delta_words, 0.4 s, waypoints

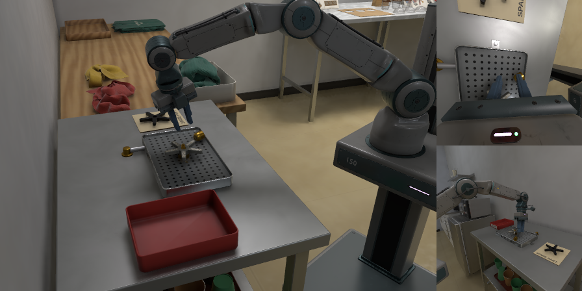R -99 478 1013, 19 95 23, 83 -28 47, 31. Camera 561, 0 48 88, 100 0 0

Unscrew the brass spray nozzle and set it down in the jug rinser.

R right 22 up 2 away 1 tipaway 22 cw 35 tipleft 4 open 7
